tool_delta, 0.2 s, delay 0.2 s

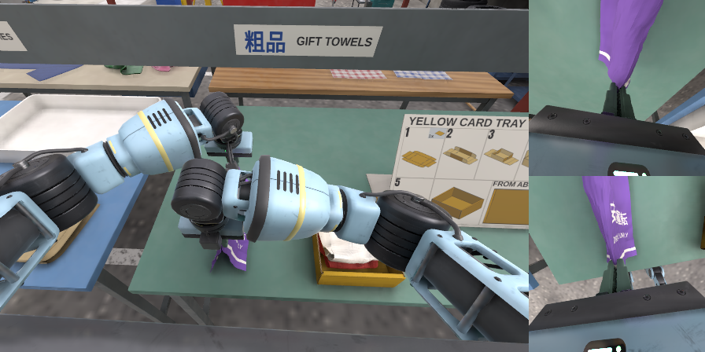R -93 479 238, 0 99 11, 100 0 -4, 3. L -85 478 479, 1 95 31, -100 0 4, 3. Base. Camera 1396, 0 75 67, 100 0 0

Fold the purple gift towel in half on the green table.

R486472467500500500503 L507527464500503500503 B500500500
